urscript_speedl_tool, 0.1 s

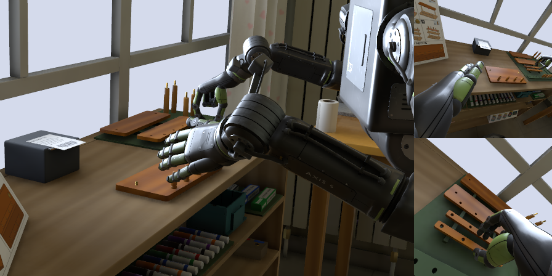R 29 407 1715, -4 100 2, -92 -5 39, 24, tips 15 27 124, 24 67 126, 6 67 125, -10 40 66, -21 39 59. L 50 311 1044, 35 57 74, 92 -7 -38, 30, tips 56 -104 75, 26 -144 96, 5 -154 102, -17 -144 97, -39 -121 88. Base. Camera 469, 2 26 97, 100 -6 0

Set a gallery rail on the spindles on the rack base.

speedl(in_tool([0.005, -0.021, 0.075, 0.00, 0.00, 0.00]), a=5) # right
rq_move(189) # right
set_thumb([0.000, 0.000, 0.000]) # right
set_index([0.000, 0.000, 0.000]) # right
set_middle([0.000, 0.000, 0.000]) # right
set_ring([0.000, 0.000, 0.000]) # right
set_little([0.000, 0.000, 0.000]) # right
speedl(in_tool([0.000, 0.000, 0.000, 0.00, 0.00, 0.00]), a=5) # left
rq_move(177) # left
set_thumb([0.000, 0.000, 0.000]) # left
set_index([0.000, 0.000, 0.000]) # left
set_middle([0.000, 0.000, 0.000]) # left
set_ring([0.000, 0.000, 0.000]) # left
set_little([0.000, 0.000, 0.000]) # left
set_base([0.000, 0.000, 0.00])
